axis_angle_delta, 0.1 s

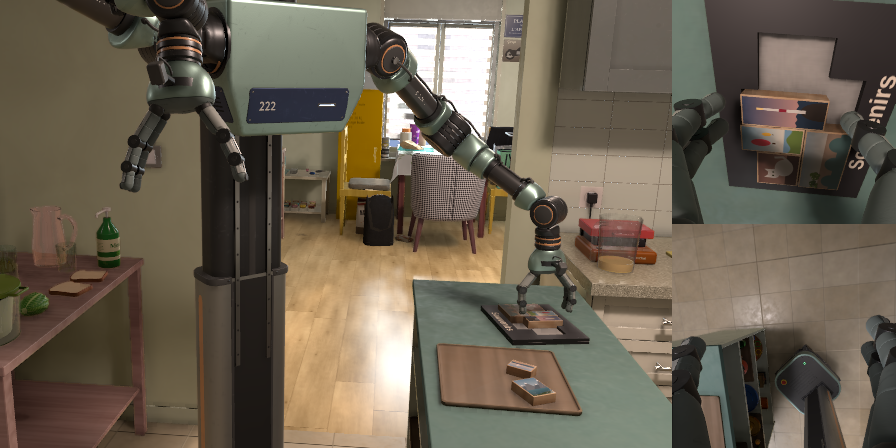R 419 -372 473, 31 -12 -94, -67 -73 -13, 126, tips 0 -75 146, 12 74 147, -12 74 147. L 296 610 61, 4 4 -100, -49 -87 -6, 94, tips 0 56 146, 12 -55 147, -12 -55 147. Base. Camera 1240 -736 619, -78 58 -23, 59 80 3

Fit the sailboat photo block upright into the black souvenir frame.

right position: -0.1 0.0 0.0; rotation: 0.44 -0.89 0.07 0.1
left position: 0.9 -2.2 0.9; rotation: 0.61 -0.70 0.37 9.4; gripper: 7.5; thumb: 0.0 -0.8 0.0; index: 0.0 1.2 0.0; middle: 0.0 1.1 0.0
base: 0.0 0.0 0.0
